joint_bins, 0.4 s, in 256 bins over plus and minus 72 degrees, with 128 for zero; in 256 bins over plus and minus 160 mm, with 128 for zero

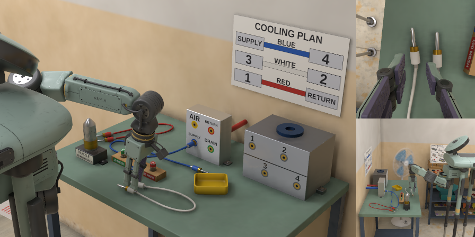R joints -54 115 75 129 -116 -97 -170, 552 -49 54, -1 21 -98, 100 6 0, 30. Torso joints 581. Base. Camera -546 -1005 917, 73 54 -42, 59 -81 0

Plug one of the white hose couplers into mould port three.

129 126 135 131 134 131 127 64 128 128 128 128
